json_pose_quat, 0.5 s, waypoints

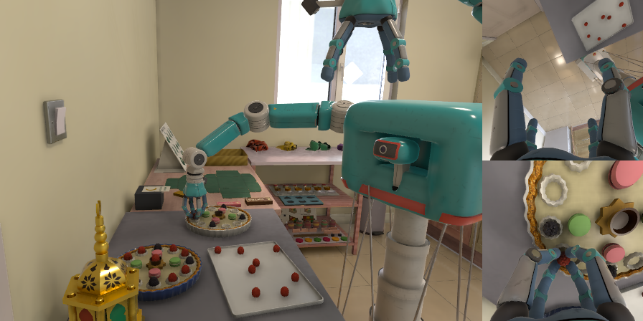R 534 -488 810, 0 0 -100, 1 100 0, 17, tips 0 -14 123, 15 0 123, 0 16 123, -14 0 123. L 524 219 1296, 0 0 -100, 0 -100 0, 126, tips 0 73 123, 73 0 123, 0 -73 123, -73 0 123. Base. Camera 952 605 1272, -47 -85 -21, -88 48 2
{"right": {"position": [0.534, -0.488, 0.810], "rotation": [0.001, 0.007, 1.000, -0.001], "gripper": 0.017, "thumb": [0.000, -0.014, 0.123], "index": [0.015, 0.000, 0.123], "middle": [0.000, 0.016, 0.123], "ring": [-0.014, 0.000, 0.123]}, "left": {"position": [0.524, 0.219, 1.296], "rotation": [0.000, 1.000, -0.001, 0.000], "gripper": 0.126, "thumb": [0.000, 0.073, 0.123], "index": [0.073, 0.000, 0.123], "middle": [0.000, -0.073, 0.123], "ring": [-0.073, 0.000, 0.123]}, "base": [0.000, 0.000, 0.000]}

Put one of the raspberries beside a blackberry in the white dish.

{"right": {"position": [0.534, -0.488, 0.804], "rotation": [0.001, 0.009, 1.000, -0.001], "gripper": 0.002, "thumb": [0.000, -0.011, 0.122], "index": [0.011, 0.000, 0.122], "middle": [-0.001, 0.013, 0.122], "ring": [-0.011, 0.000, 0.122]}, "left": {"position": [0.523, 0.220, 1.296]}}
